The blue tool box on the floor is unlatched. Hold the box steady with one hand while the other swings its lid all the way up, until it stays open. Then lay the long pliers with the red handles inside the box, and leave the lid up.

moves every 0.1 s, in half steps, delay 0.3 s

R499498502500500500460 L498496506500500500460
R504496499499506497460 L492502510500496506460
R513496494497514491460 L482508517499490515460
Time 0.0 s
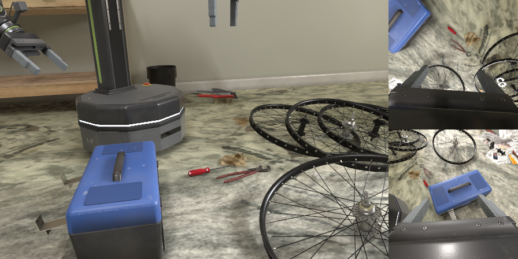C519 R399520452573566483481496402110e335435511 L522495487500600500561500579110e499416553

R522496490494522487500 L472516527501482523500
R530498487490530486460 L464524532503476530460
R535500484490538486469 L458528537503472537460
R542504480491546489500 L451530541505468544460
R547504480492550493500 L448532542503466547460
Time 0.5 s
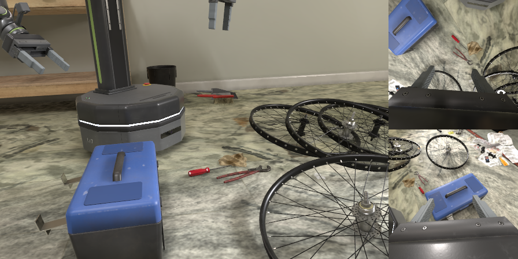C519 R402519450575560472469494405079e335437514 L518498491487599500552507585075e499421556

R551502479494554498500 L448530542503466547460
R554494478498554499500 L449528540503466547500
R554490478502552501500 L451526539504466546500
R553492480509552503500 L451526541504466546500
R555490480517550506500 L451524541504464546500
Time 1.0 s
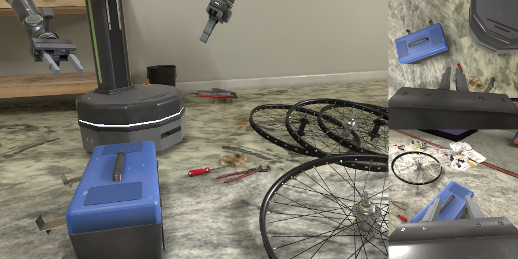C519 R415520444557552436429492430055e345449525 L504507501448585493517518597003e502431564

R558490483525544506500 L453522541504464546500
R560492490534538505500 L455522542504466546500
R554494495537530504500 L458518539503468541500
R545494498535522503500 L463516534503470537500
R534492501528516503500 L470510526501476530500
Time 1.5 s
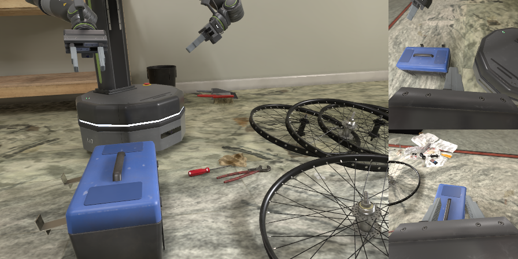C519 R431518439523565427406496467055e365460527 L491514512422557474477513596000e500445578

R525490500522512503500 L479508520501482522500
R515492499514508503500 L487504515502488513500
R504496499506504502500 L493500508
R499498502
hold
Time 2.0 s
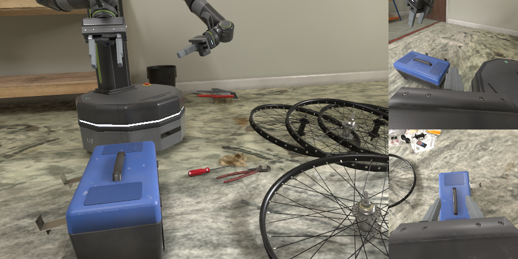C519 R442517438509583445401500484055e380463515 L483518519417534456453500588000e495454589

L499498502
hold
hold
R499496502 L499496504
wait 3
R499500502 L499500502
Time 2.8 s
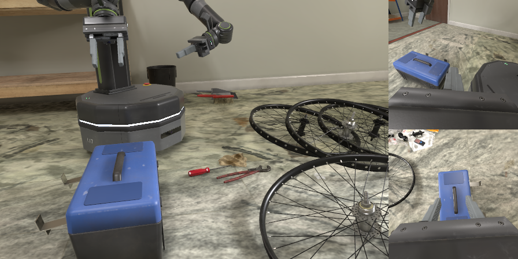C519 R442516438508584446401500485055e381463514 L483518519417533455452500588000e493456591

R499508502e503510499 L499508502e506506496
R499518502e503520499 L501518503e505518497
R500526500e501530498 L501526503e503530499
R500534500e503536499 L500534500e505534497
R499542502e504540499 L497544501e511532491
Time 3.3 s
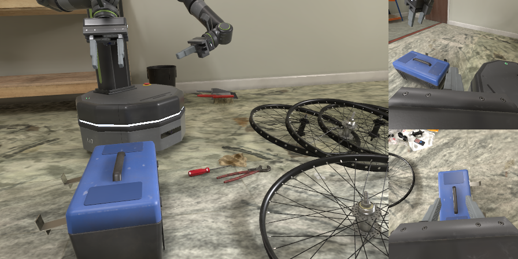C519 R442518438508584446401500485055e381464514 L483520520417533455452500588000e493456591

R501548503e506542502 L499548502e520526485
R499542502e504540499 L501542503e513530492
R500536500e501538498 L500536500e505536497
R500536500e501540498 L497538501e503538497
R499538502e503540499 L499540502e503538497
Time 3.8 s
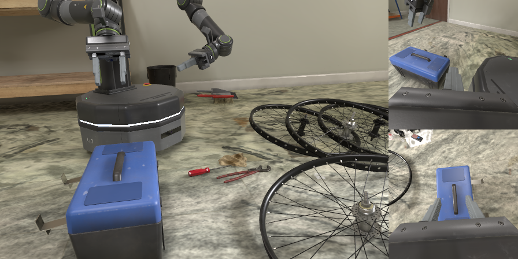C519 R442530438508584446401500485055e381473514 L483531520417533455452500588000e495465589

R499536502e501540498 L499536502e500540500
R499536502e503540499 L499536502e503538499
R500536500e503540499 L499536502e503538499
R500536500e501540498 L499534502e500540500
R500538500e503540499 L499538502e505536497
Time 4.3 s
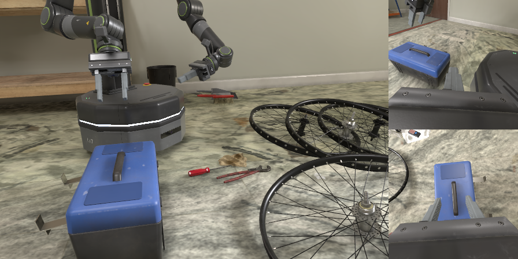C519 R442541438508584446401500485055e381484514 L483542519417533455452500588000e496475589

R499536502e501540498 L499536502e503536497
R499534502e501538498 L500534500e500540500
R499534502e501540498 L499536502e500540500
R500538500e503540499 L499538502e503538499
R500538500e503540499 L499538502e503538499
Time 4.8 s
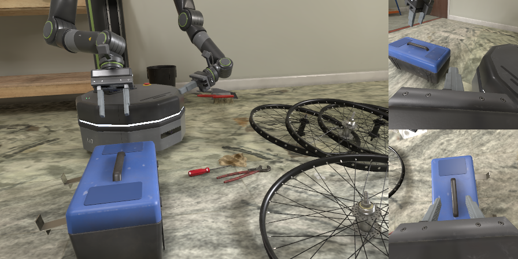C519 R442551438508584446401500485055e381495514 L483553520417533455452500588000e496486589

R501538503e503540499 L500538500e506536496
R499538502e502540501 L500538500e505538497
R500538500e501540498 L499538502e503540499
R500534500e501540498 L499536502e499540502
R500534500e501540498 L499534502e499542502
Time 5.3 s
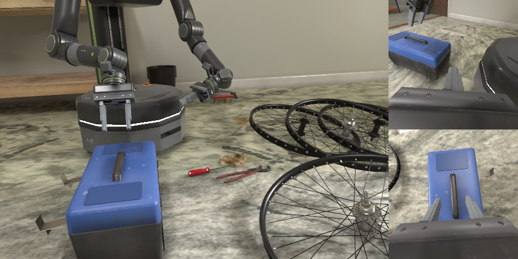C519 R442563438508584446401500485055e381506514 L483564519417533455452500588000e496497589

R499532502e499540497 L499530502e494544506
R499522502e499536497 L499522502e489544509
R500512500e499522497 L497512501e494528504
R500504500 Le501508498
hold
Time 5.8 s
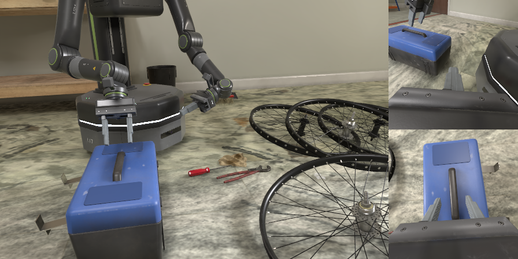C519 R442573438508584446401500485055e381517514 L483574520417533455452500588000e495509590

hold
hold
R503516492
R504534482
R504538480
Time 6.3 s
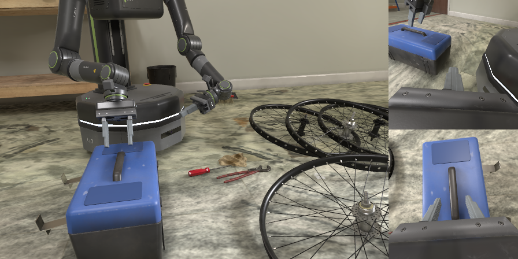C519 R442573438508584446401500485055e381520514 L483575520417533455452500588000e493513591

R504532482
R503524486
R501518490
R500508494
R501500498
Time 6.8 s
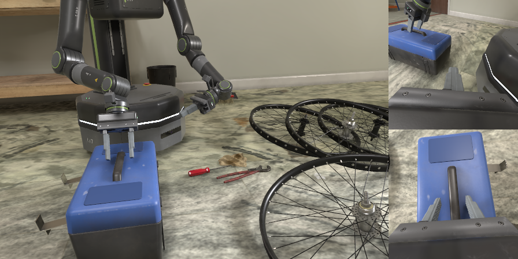C519 R443582434508584446401500485055e385520511 L483575520417533455452500588000e493513591

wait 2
R499498502500500500460
R499498502500500500460
R500498500500500500460
hold
R500498500498500499460
hold
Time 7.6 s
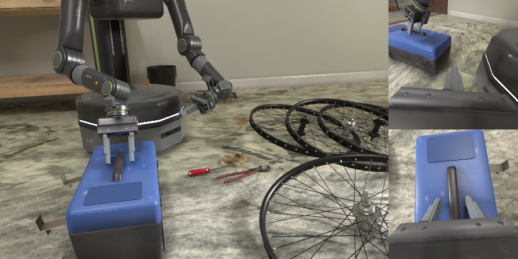C519 R443584433508584446401500485055e386520510 L483575520417533455452500588000e493513591

hold
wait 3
R508498521
R513498542
R517498558501500498500
R517498558
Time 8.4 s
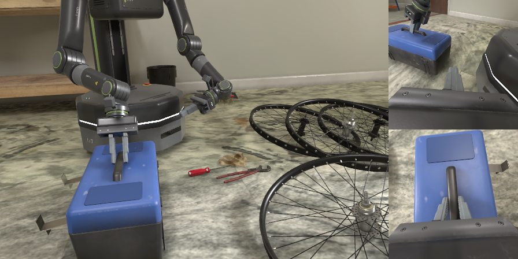C519 R443584433508584446401500485022e386520510 L483575520417533455452500588000e493513591

R519498557
R518498554
R517498556 L500498500
R517498556
R517498556
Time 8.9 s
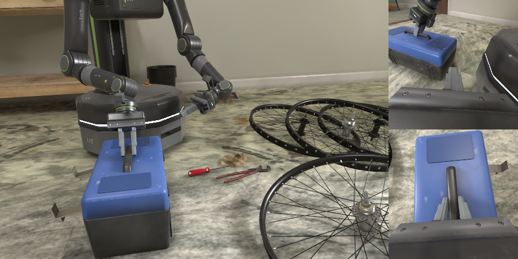C519 R447584446508583446401500485022e388523522 L483575520417533455452500588000e493513591

R515498556
R517498552
R516498547
R513498538
R508498528
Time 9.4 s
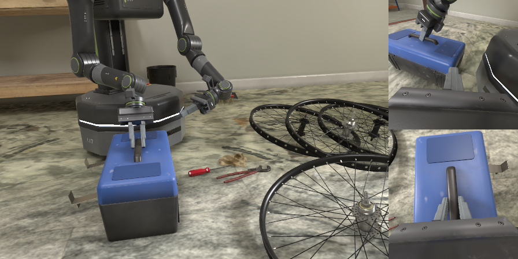C519 R451584461508583445401500485022e391525537 L483575519417533455452500588000e493513591

R505498516
hold
hold
R499498502503500499520
hold
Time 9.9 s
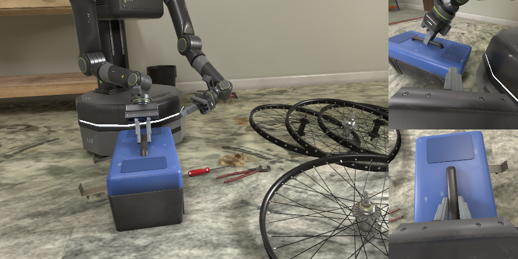C519 R454584470508583445401500485022e394524546 L483575520417533455452500588000e493513591

hold
hold
hold
hold
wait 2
R500474500501502498540 L503500499
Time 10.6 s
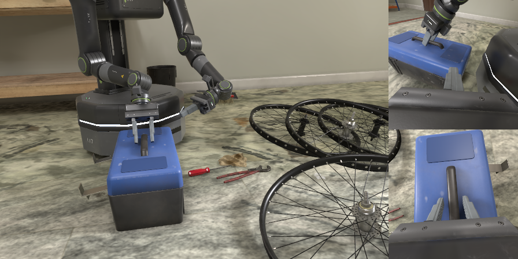C519 R454584470508584446401500485042e394524546 L483575520417533455452500588000e493513591

R499452497504508495540 L503500497497498501500
R497456497513520487540 L503500497
R497468495521532480540 L503500499500498500500
R499478497527540475540
R498486499532546473530
R496490499535548476500
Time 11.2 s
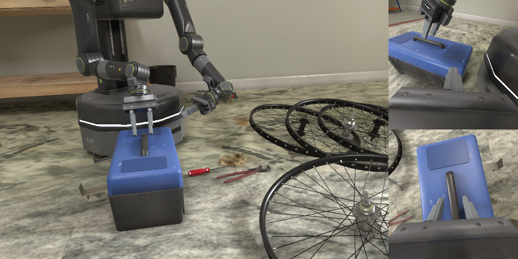C519 R454576470509587451400508496046e393524544 L484576519417532454451500587000e495512590

R494490500537548478500
R495490503536548480500
R492488506539548483500
R487486506540548486500
R483486507540548488500
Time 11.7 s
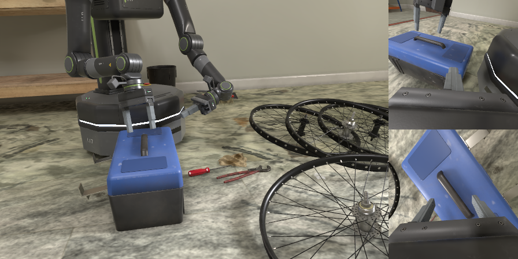C519 R453573469514596475413524544083e388524529 L484576519418533453451500587000e495512590

R479486508542548489500
R477486507544546489500
R473486506544546487500
R471486505542546487500
R471486505542546487500
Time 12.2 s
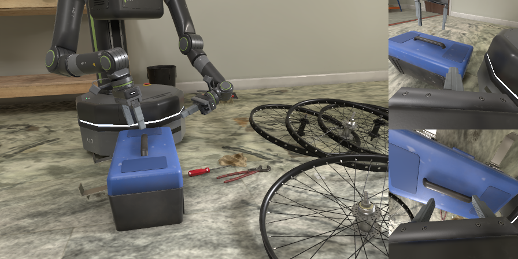C519 R448569471522597506446507584083e379519513 L484576519418533453451500587000e495512590

R469486504540548486500
R470486501540548486500
R471486499540548486500
R472484497540548488500
R470482496540548488500
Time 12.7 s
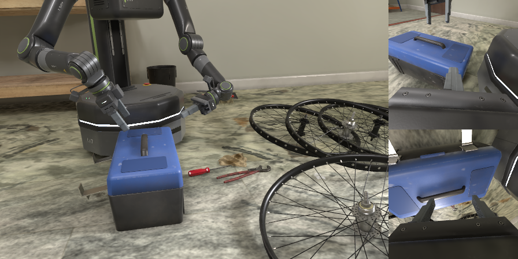C519 R440566472541586529487474596083e363510502 L484576519418533453451500587000e495512590

R472482497540548488500
R474484496541548490500
R474484496541546490500
R472482495541546490500
R473484493541546490500
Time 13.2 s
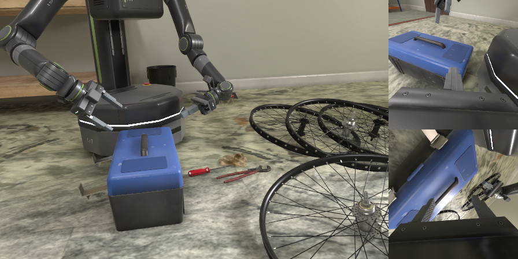C519 R432562471566567534524439575083e349500501 L484576519418533453451500587000e495512590

R473484491539546490500
R475484494537542491500
R478486495532536494500
R483490494523528495500
R487492496516520495500
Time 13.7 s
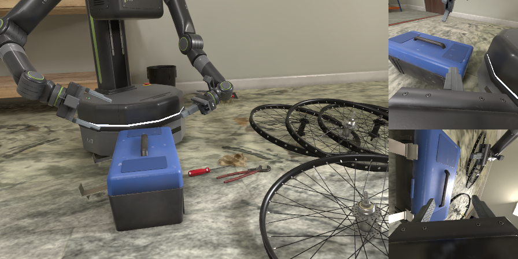C519 R425558469584549524542414530083e340495505 L484576519418533453451500587000e495512590

R492496497509512497500
hold
hold
hold
R499504502e501508498 L500506500e497510501
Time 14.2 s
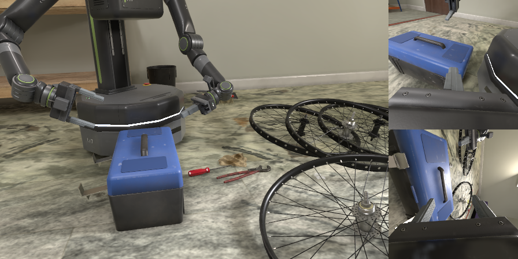C519 R421556467590542514542409506083e336492509 L484576519418533453451500587000e495512590

R499516502e501520498 L500518500e497522501
R500530500e503532499 L499530502e497532501
R500540500e504542499 L499540502e503536497
R501550503e508550501 L500550500e514532490
R501550503e508552503 L501550498e515530486
R500544500e504546499 L500544500e506538496
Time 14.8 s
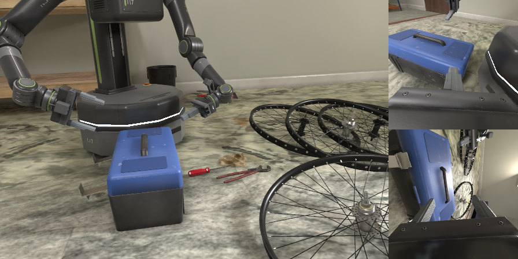C519 R421560467590542514542409506083e336497509 L484580519418533453451500587000e495516590

R498542499e503544499 L499542502e503540499
R500540500e503542499 L499542502e503538499
R500538500e501542498 L502540501e501540498
R500538500e501540498 L500538500e497546503
R499540502e500542500 L500540500e497544503
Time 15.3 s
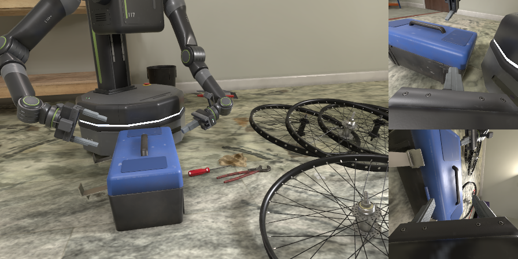C519 R421574467590542514542409507083e337510509 L483593519418533453451500587000e497526588

R499542502e502544501 L500542500e501540498
R500540500e503544499 L500542500e500542500
R500540500e501542498 L500540500e497544501
R500534500e499538497 L500534500e489550509
R499524502e494530498 L500524500e482552515
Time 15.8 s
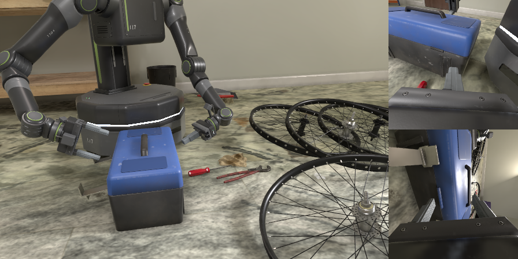C519 R421586468590542514542409507083e337522509 L484605519418533453451500587000e497538588

R499510502
hold
hold
L499502502
hold
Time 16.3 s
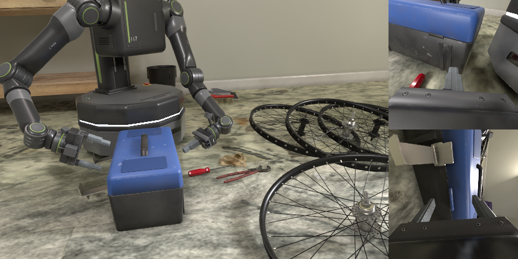C519 R421594468590542514542409506083e336530509 L484613519418533453451500587000e495550590

hold
R515500501 L488502498
R535500503 L472504497
R542498506 L463506496
R540498507 L467508498
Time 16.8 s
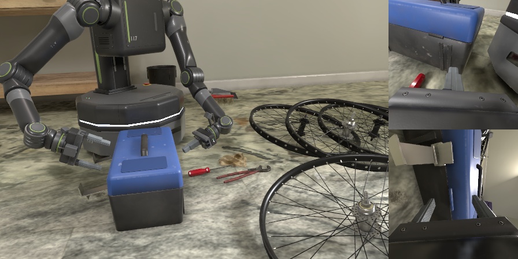C519 R421594468590542514542409507083e336530509 L484613519418533453451500587000e495549590

R534498505 L475506498
R524498504 L484504499501502498500
R514498503 L492500499
hold
hold
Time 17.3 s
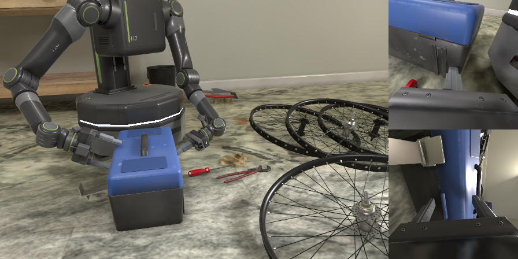C519 R431594469590542514542409506083e340535510 L476615518418533453451500587000e489551590

hold
L498500499
hold
hold
hold
L500502500
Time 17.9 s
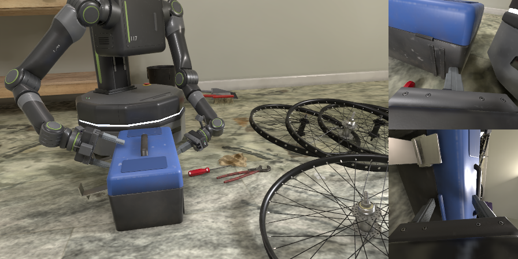C519 R433594469589543514542410507083e341536510 L475616518418534454451500587000e488551590

L497510501
L497510501
L500506500
hold
hold
hold
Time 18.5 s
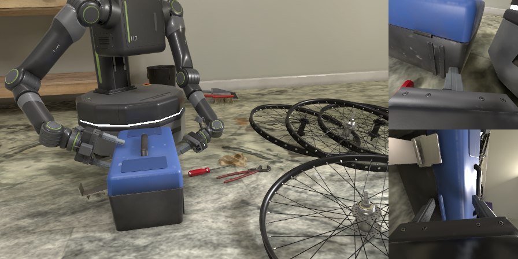C519 R433594469589543514542410507083e341536510 L474617518418533454451500587000e490550589

R502498501500500500486 L499500502
hold
L497500501
R502496501
R504492501
R502488501499498502500 L498498499
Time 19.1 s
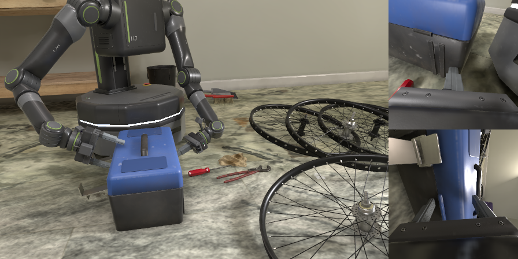C519 R433594469589543514542410506083e341536510 L474618518418534454451500587000e491549588

R502482501499500504500
R502476501499500504500
R506468502499500504500
R509464503500500506500
R518460504499500508500
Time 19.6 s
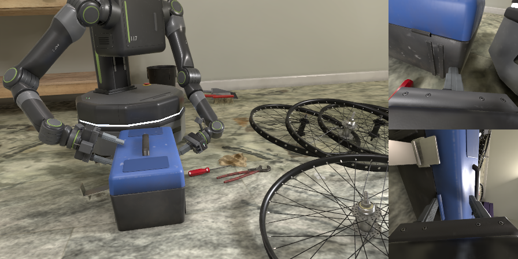C519 R433592469588544514544410507070e340534509 L474618518418534454451500587000e491549588

R526458504497500509500
R536454506496500511500
R542452508498500512500 L496500501
R544448508498500512500
R546444509497500514500 L496498499
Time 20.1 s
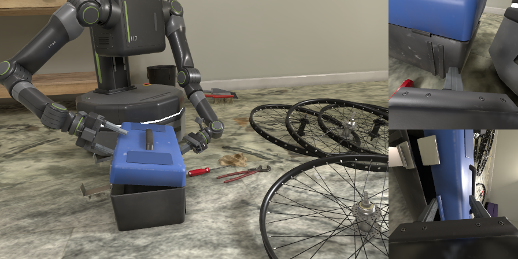C519 R436583469585551513551414508070e336528505 L474618518418534454451500587000e491549588

R547442509499500515500 L498496499
R550444508499500515500
R554450509497500514500 L496498499
R558456509497500516500
R562464510497500516500
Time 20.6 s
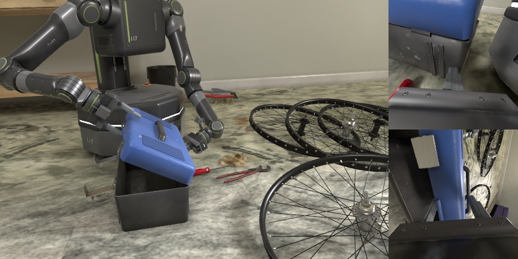C519 R448569471576563513562423510070e340526496 L474618518418534454451500587000e491549588

R568470510497500516500
R566478511497500516500
R561486512497500516500
R558496511497500516500 L496498499
R556502510497500516500
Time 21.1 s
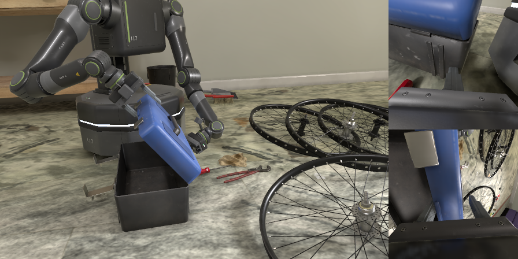C519 R464558474566575511574433512069e362538489 L474618518418534454452500587000e491549588

R556506510497500514500
R556508508497500514500
R554508509497500514500 L498500499
R551508511497500514500
R546510509498500512500
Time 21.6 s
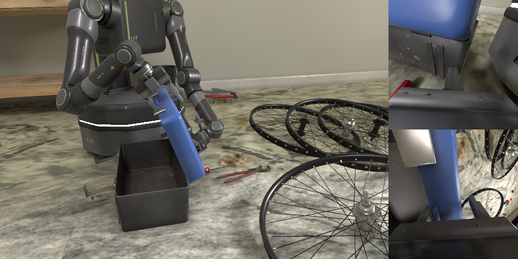C519 R480557476554584509582445513069e394551494 L474618518418534454452500588000e491550588

R540512507499500510500
R534512505497500508500 L498498499
R528512505497502508500
R522510503498502506500
R518510502498500506500
